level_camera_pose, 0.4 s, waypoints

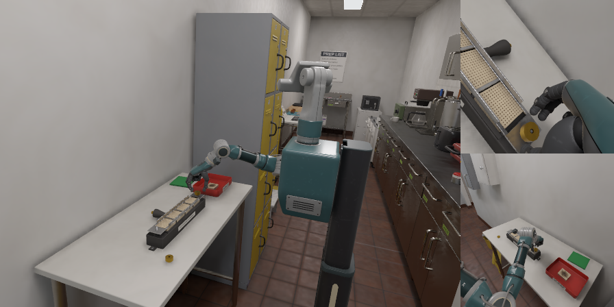R -119 567 1305, 1 100 1, -100 1 -1, 40, tips 15 19 124, 24 74 125, 7 75 126, -10 40 66, -21 39 60. Base. Camera 665, 2 28 96, 100 -6 0
R470642576501600501400501499040t500500500i500500500m500500500r500500500l500500500 B500500500

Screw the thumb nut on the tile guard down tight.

R470646577500600502400500499041t500499500l501500499 B501500501
